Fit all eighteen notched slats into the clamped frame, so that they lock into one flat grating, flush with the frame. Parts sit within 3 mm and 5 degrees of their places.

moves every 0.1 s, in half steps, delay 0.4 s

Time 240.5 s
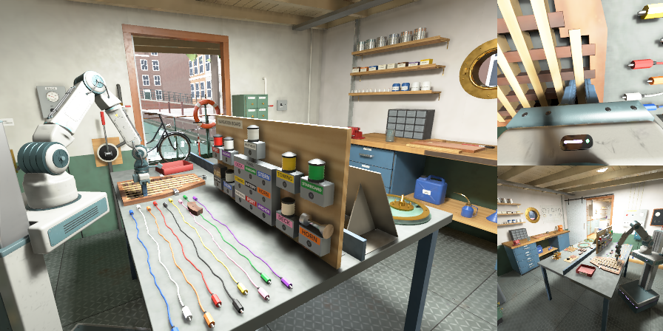C515 R368618556499600500553501415023e334481534

R498408512500496498503
R489404532500482498500
R481410552500462500500
R478428563498448500500
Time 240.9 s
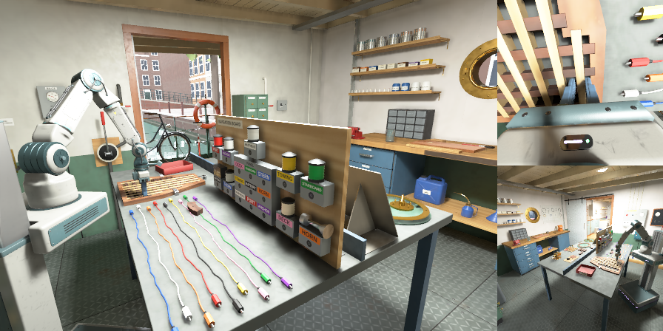C515 R368613556499600500553500415018e332479532

R476446571498442500500
R472464577500440500500
R472474579500442502500
R472482581500444502500
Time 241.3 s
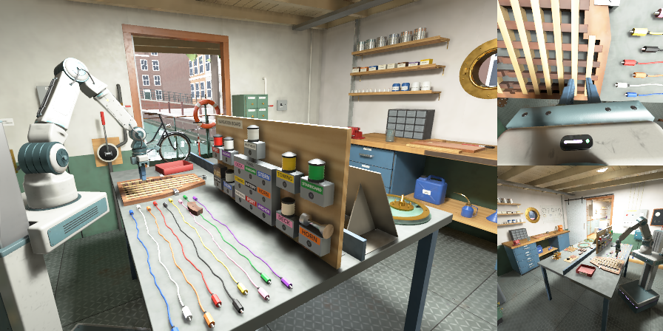C515 R365594563500600501567500426021e324470522

R472488581500444500500e495524530
R472494577502448500500e495526530
R474496571502456500500
R481498560500466502500
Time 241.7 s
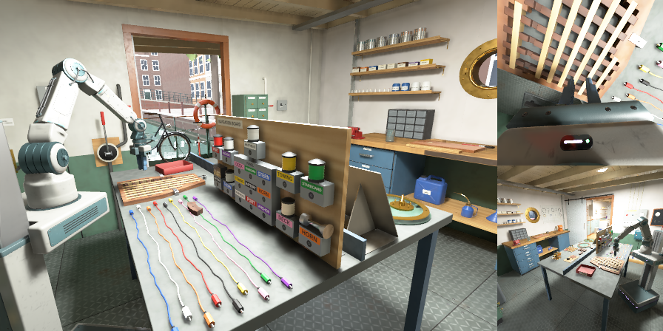C515 R359586579500600500591500459021e322470522

R485500546500476502500
R489502528500486500500
hold
hold
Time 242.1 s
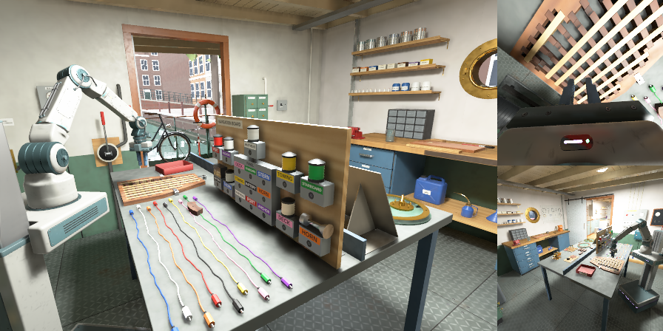C515 R354585594500600500600500493021e322476528

hold
hold
B501500506
B503500519
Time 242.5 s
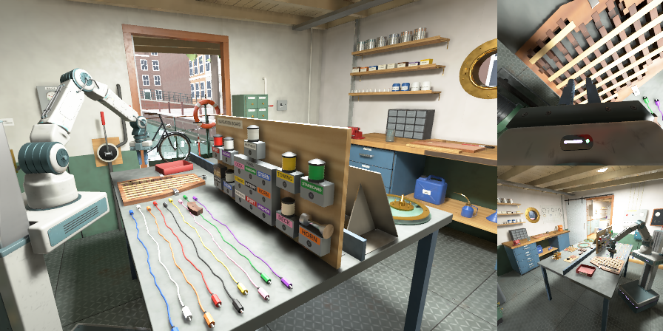C515 R352585599500600499600500502021e322479532

R498500500 B506500537
R496500500500498500500 B509500553
R496500500 B511501565
R498500500 B513501571
B513501573
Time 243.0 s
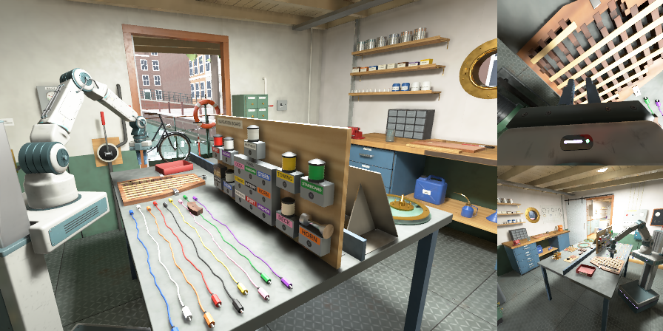C515 R350585600500600500600500503021e321479532

B512501569
B511501562
B509500550
B506500535
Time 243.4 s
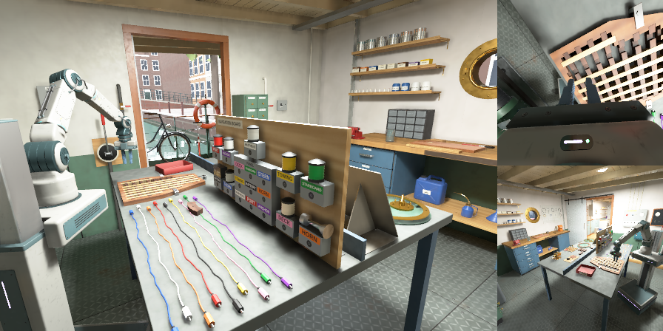C515 R323585606500600500598500521021e306479534

R502500502 B503500518
R504498500 B503500506
B507500503
B514500507
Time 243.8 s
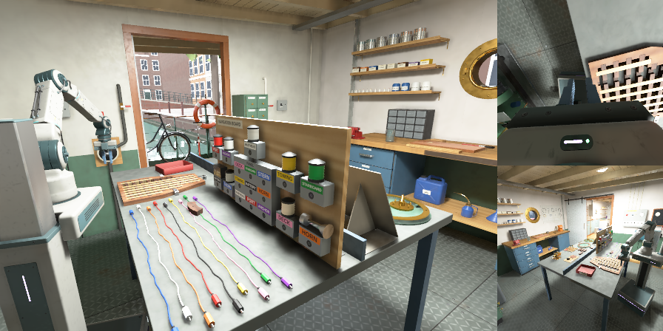C515 R294585608500600500592500538021e291479534

R500502502 B523500513
B530501518
B537501523
R498500500 B543501526
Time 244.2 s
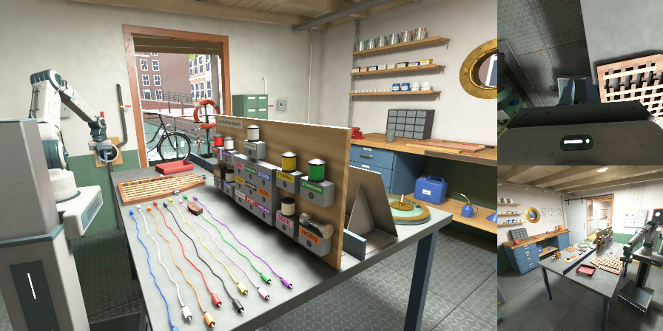C515 R289585608500600500591500542021e288479535

B549501527
B554502531
B559502535
B564502538
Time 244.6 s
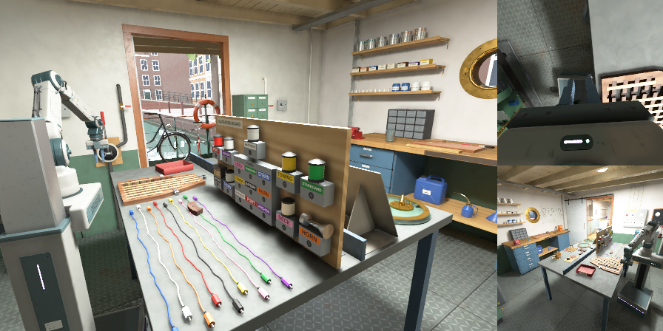C515 R278585617500600500589500546021e281479544

B568502539
B571503542
R498500500 B573503544
B575503544
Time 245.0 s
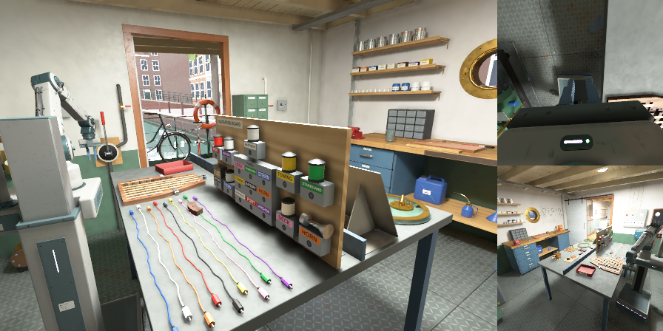C515 R260585631500600500585500553021e266479560

B576503543
B576503544
B576504545
B575504544
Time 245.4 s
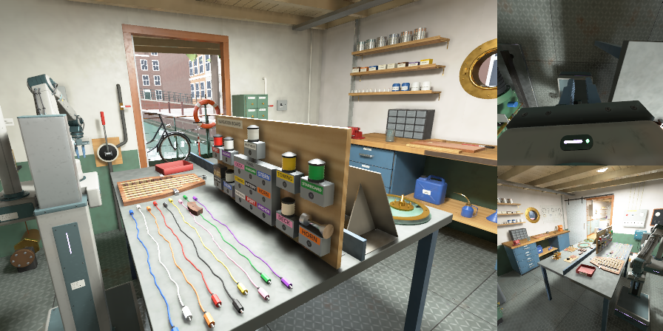C515 R226585651500600500577500564021e244479580

B573503542
B570503538
B567503538
B563503538
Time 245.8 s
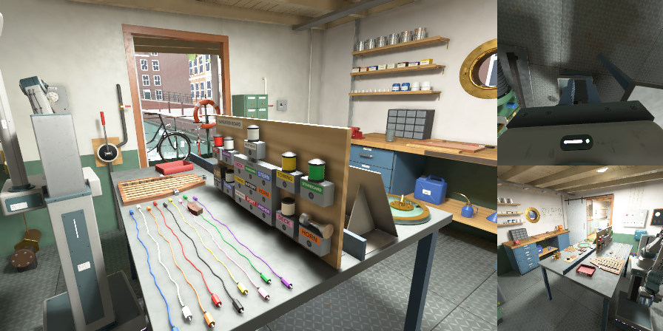C515 R190585666500600500568500573021e217479598

B559502533
B554502530
B548502527
B542502525
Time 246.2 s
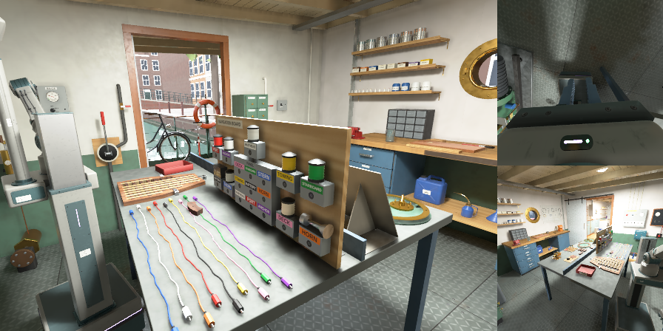C515 R156585676500600500559500581021e191479611

B536501519
R502500500 B529501514
R504500502 B522501511
B514501508
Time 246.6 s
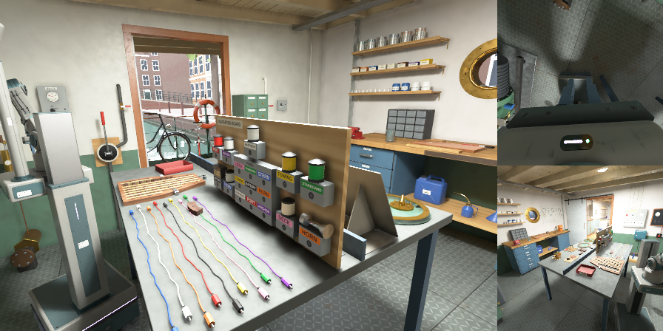C515 R131585681500600500552500585021e169479620

B507501504
hold
hold
hold
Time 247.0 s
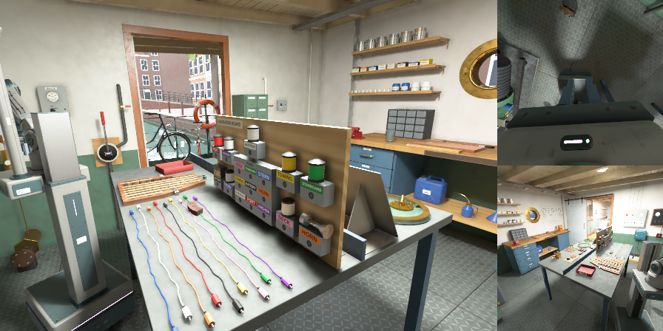C515 R113585683501600500547500588021e157479624

hold
hold
hold
hold
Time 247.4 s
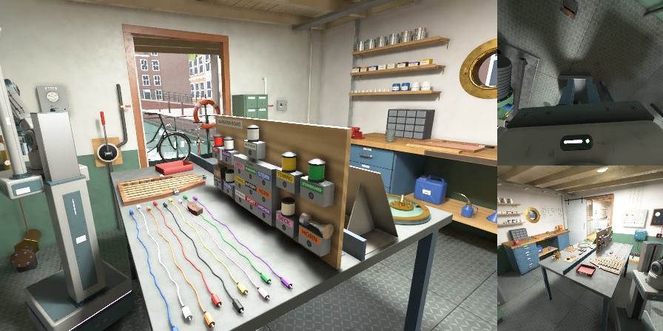C515 R111585683500600500547500588021e155479625

hold
hold
B500500500
B501500498
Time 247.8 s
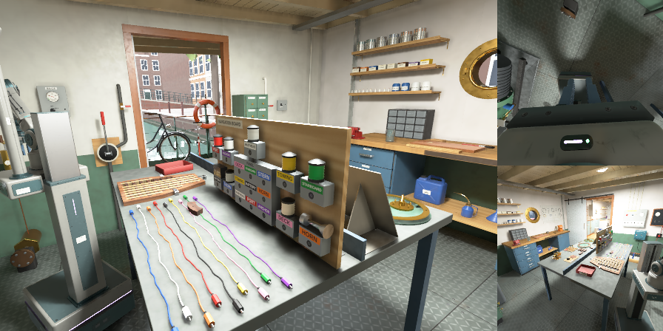C515 R111585683500600500546500589021e155479624

B505500494
B510500488
B515500480
B519499472
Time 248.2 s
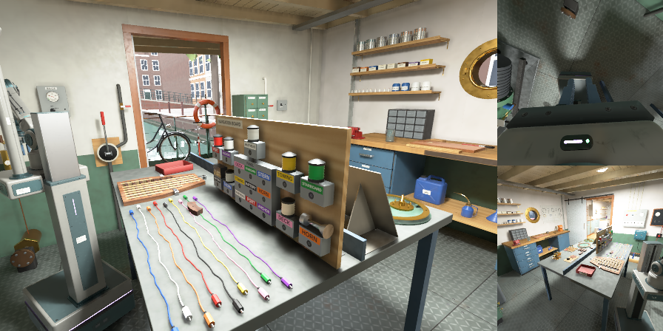C515 R111585683500600500546500589021e155479624

R502500502 B523499467
B528499462
B533498457
B537498449
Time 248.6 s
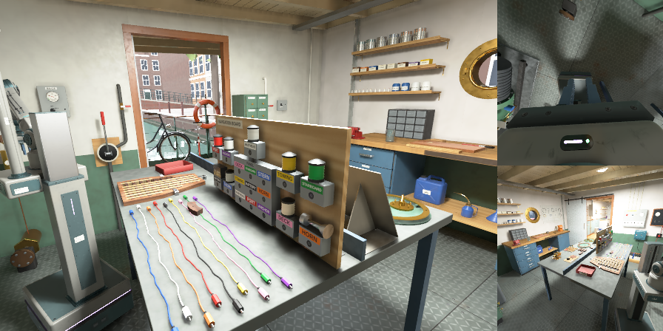C515 R109585688500600500548500587021e153479627

B541497444
R502500502 B545497442
B549496438
B553495435
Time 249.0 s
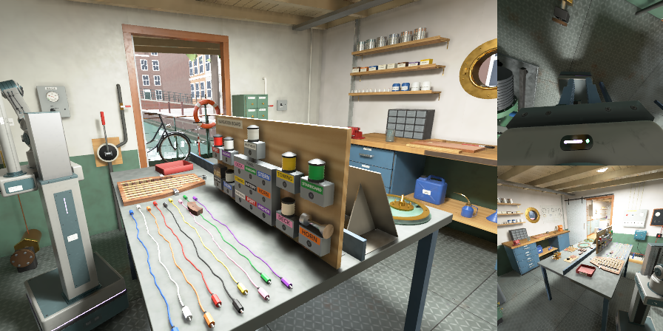C515 R110585706500600500557500582021e148479640

B556495431
B559495430
B562494429
B566494425
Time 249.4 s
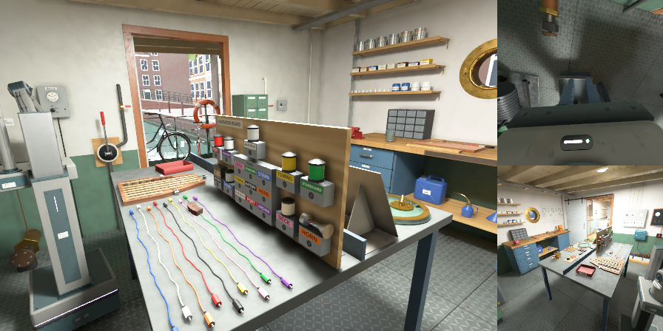C515 R116585735500600500569500572021e143479663

B568494423
R502500502 B570494422
R502500500 B572493419
B574493417
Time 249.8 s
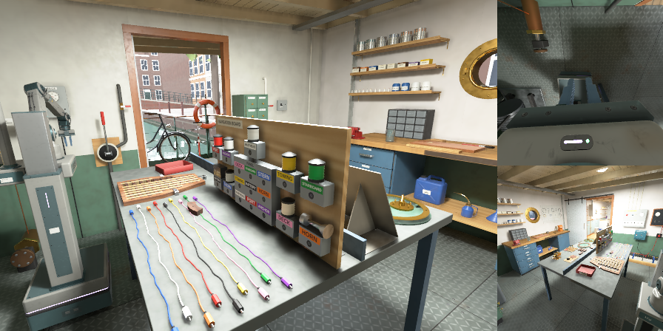C515 R130585771500600500582500557021e142479694

B575493416
B576493416
B577493414
B578492412
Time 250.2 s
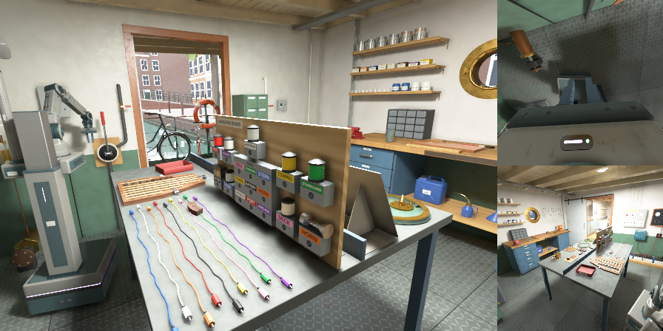C515 R155585808500600500593500536021e147479730

B579492411
B579492411
B578492413
B578492413
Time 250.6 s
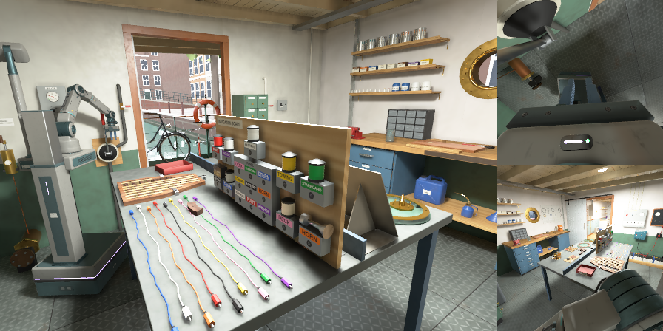C515 R189585841500600500599500511021e163479767

B577493416
B576493418
B575494419
B574494420
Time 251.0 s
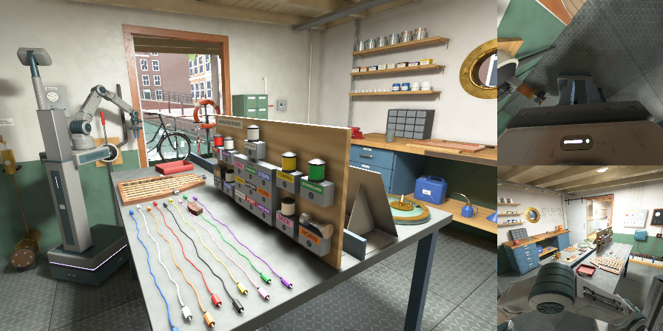C515 R234585864500600500599500484021e188479800

B572494423
B569494424
B567495428
B564496432
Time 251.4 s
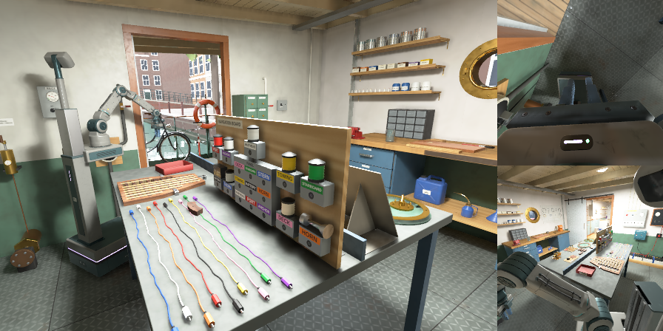C515 R280585874500600500592500460021e221479824

B562496434
B559496436
B556497440
B552497445
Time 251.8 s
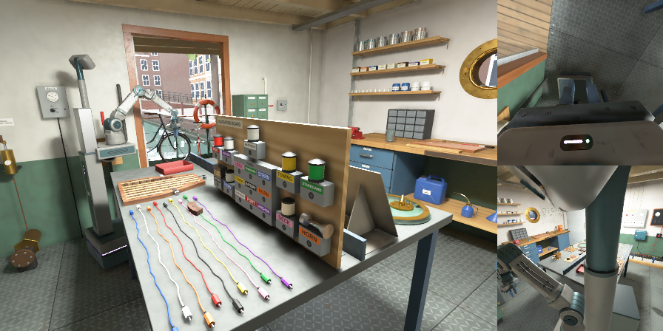C515 R324585873500600500580500440021e255479838

B549498449
B545498452
R500500500 B541498458
B537499461
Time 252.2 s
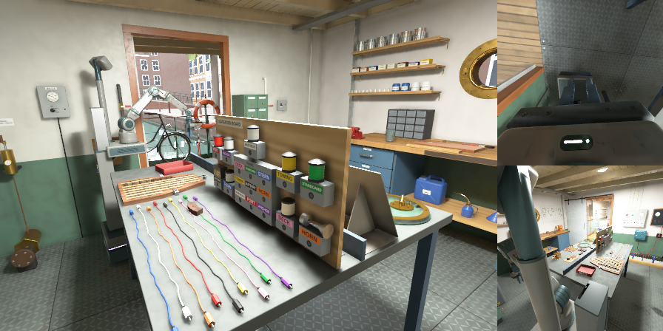C515 R360585865500600500566500425021e286479844

R498498500 B533499467
B529500471
B525500475
B520500480
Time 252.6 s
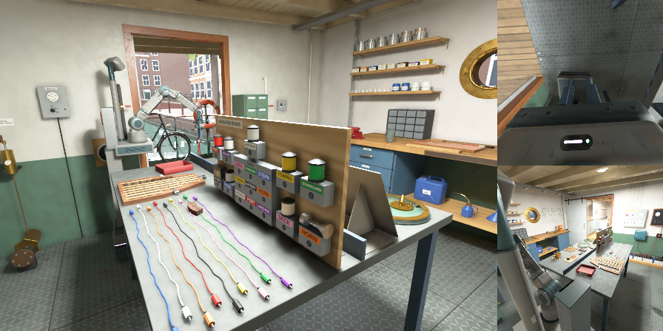C515 R383585855500600500556500417021e310479844

R498500502 B515500484
B511500488
B506500492
hold
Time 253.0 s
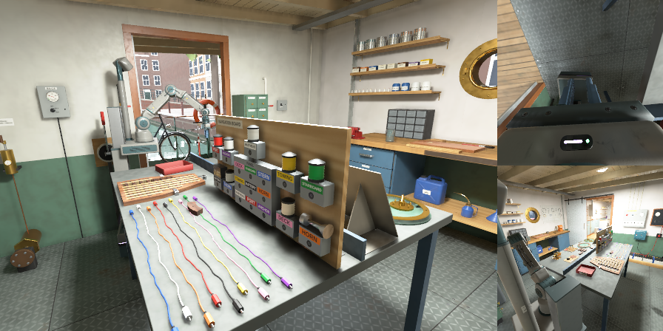C515 R399585846500600500547500412021e326479843

hold
B500500500
B503500501
B508500502
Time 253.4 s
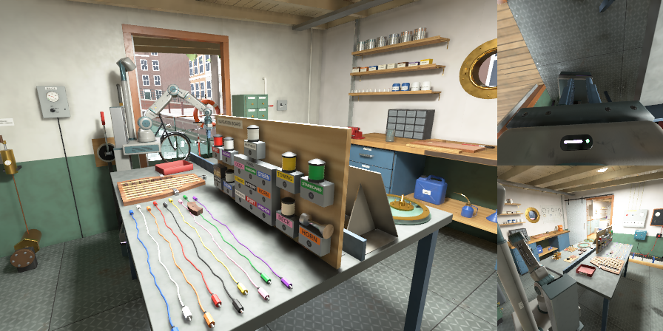C515 R406585844500600500544500410021e332479842

B515500503
B523500506
B530500510
B536501513
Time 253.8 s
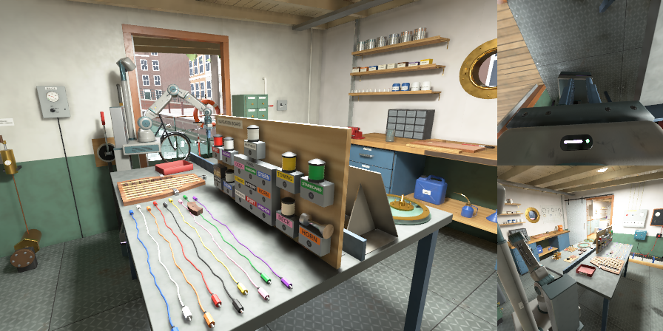C515 R406585844500600500544500410021e332479842

B542501515
B548501515
B553501514
B558501515
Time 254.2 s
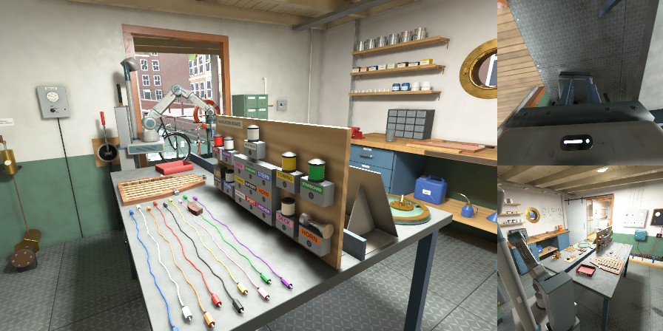C515 R413585847500600500545500411021e340478845

B563502516
B567502517
B570502517
B573502515
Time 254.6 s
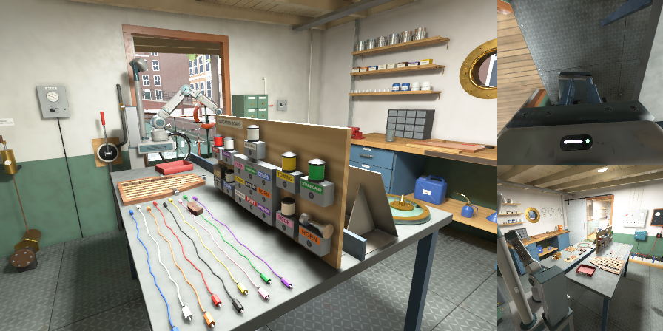C515 R430585859500600500548500412021e356479855

B575502516
B576502517
B577502516
B577502516
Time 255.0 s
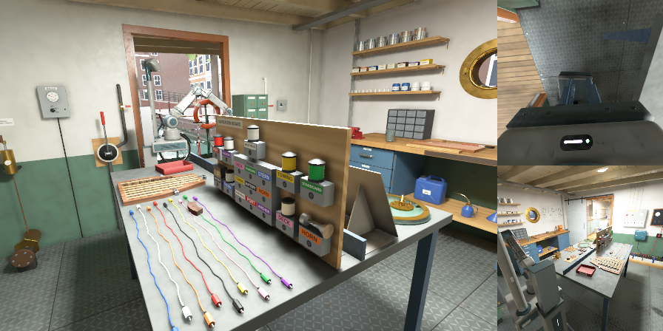C515 R455585879500600500553500415021e379479869

B576502515
B575502515
B574502515
B571501514
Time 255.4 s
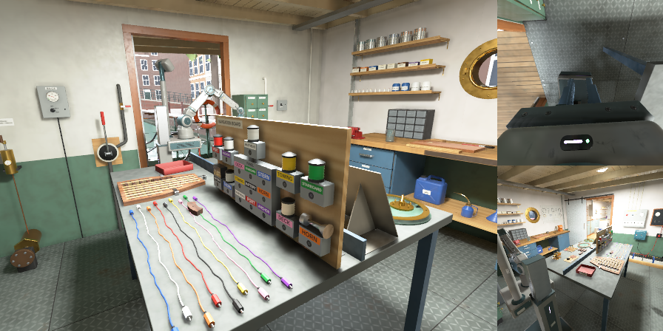C515 R478585897500600500556500417021e405479886

B568501513
B564501513
B559501514
B554501512
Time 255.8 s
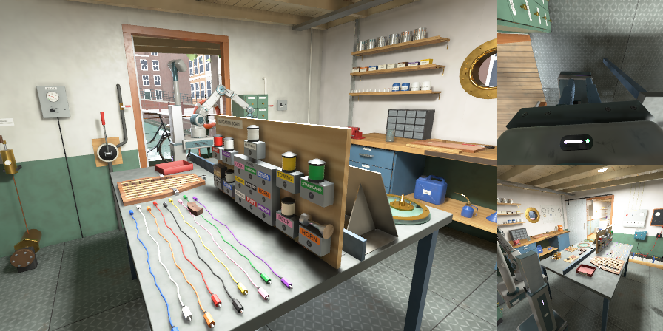C515 R502585919500600500560500420021e430479904

B549501510
B544501509
B538501508
B531501506
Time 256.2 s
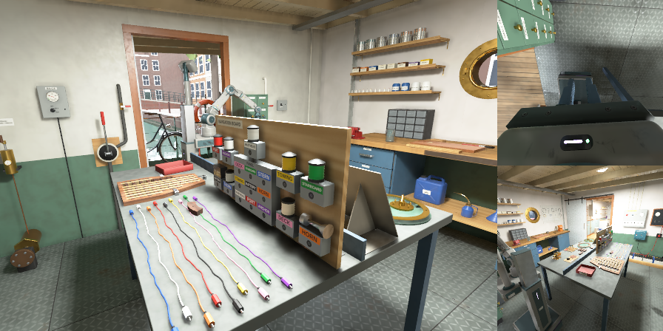C515 R522585939500600500564500423021e451479921

B524501504
B518500502
B511500501
hold
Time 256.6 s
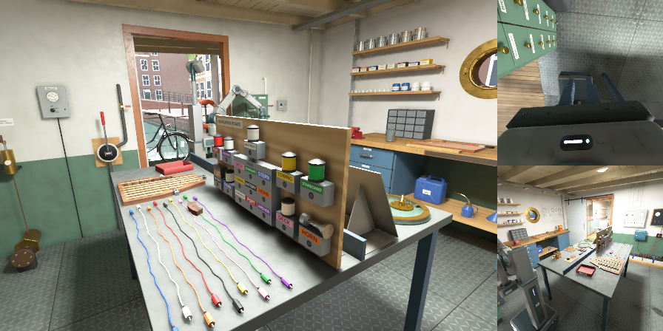C515 R536585953500600500566500425021e465479933

hold
hold
hold
hold
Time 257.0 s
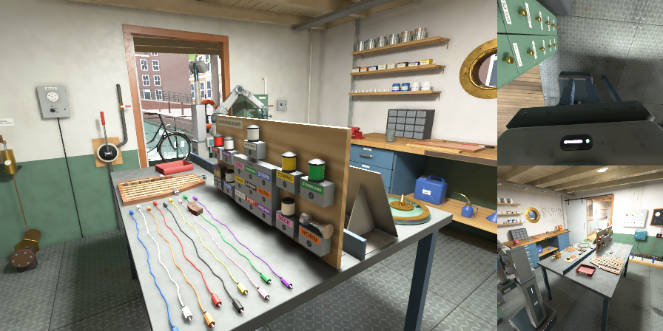C515 R542585959500600500566500425021e471479938

hold
hold
hold
hold
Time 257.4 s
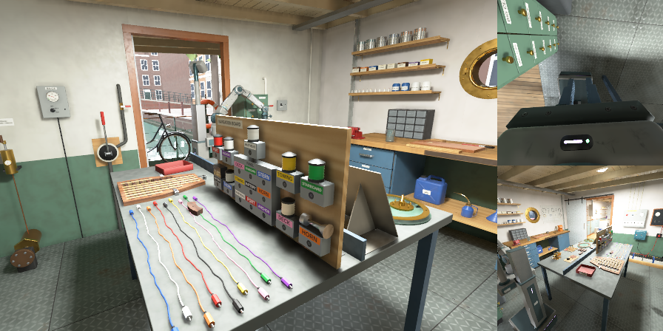C515 R542585959500600500566500425021e471479938

hold
hold
B502500497
B506500493
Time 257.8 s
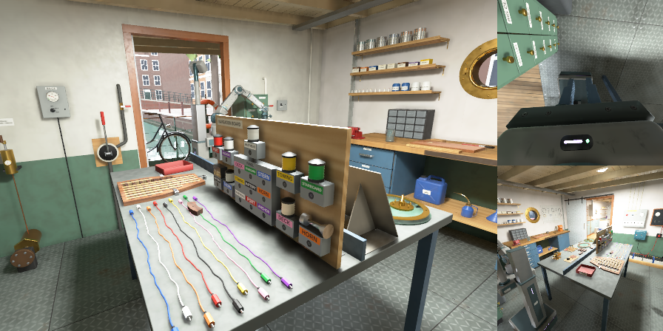C515 R541585959500600500567500425021e471479938

B511500488
B515500482
B519500477
B522499473
R502500498 B526499469
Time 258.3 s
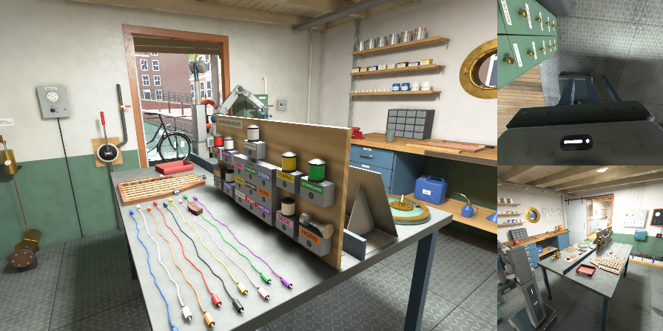C515 R542585959500600500566500425021e472479939

B530499465
B534499462
B537498458
B541498453
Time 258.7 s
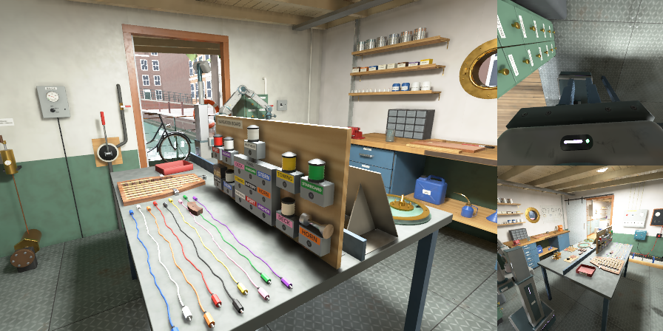C515 R554585955500600500561500421021e481479939

B545498450
B548497448
B551497444
R500500498 B554496440
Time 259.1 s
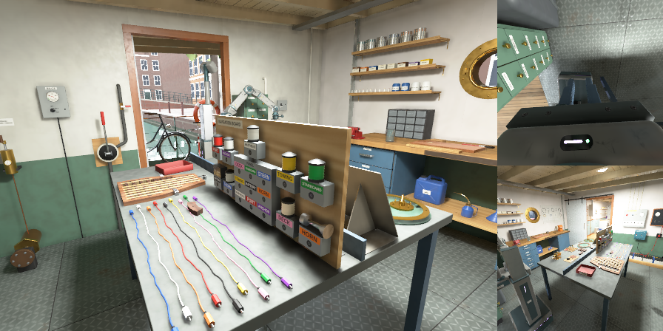C515 R573585946500600500552500415021e498479938

B557496439
B560496435
B562496434
R500500498 B565495431
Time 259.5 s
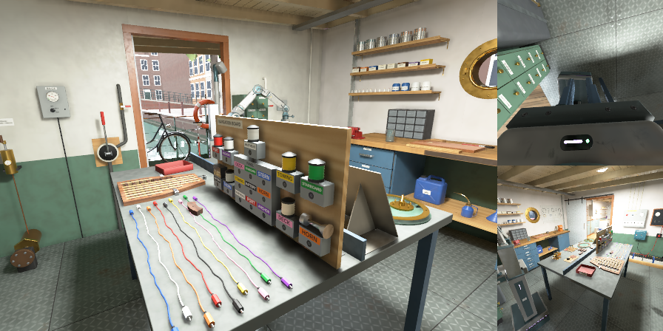C515 R598585930500600500539500408021e521479935

B567495428
B570495426
B571494425
B573494422
